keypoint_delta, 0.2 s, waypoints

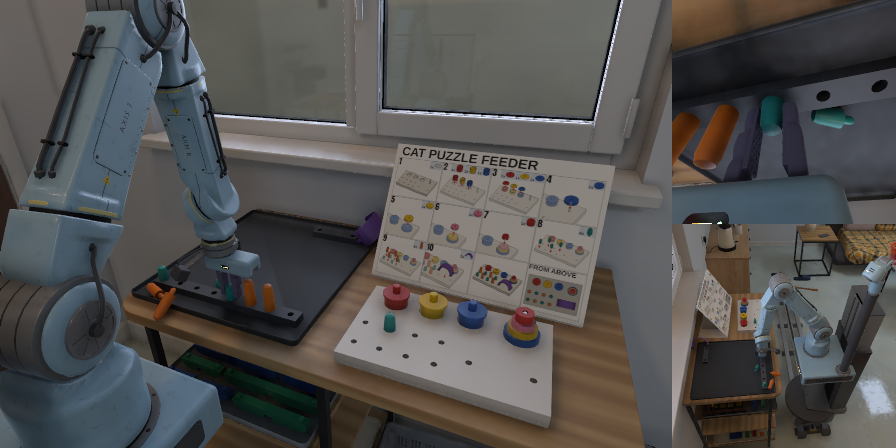R -237 491 726, 1 100 0, -90 0 43, 19. Base. Camera 532, -1 44 90, 100 3 0

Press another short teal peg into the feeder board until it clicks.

R500500500482500508517500492 B500500500
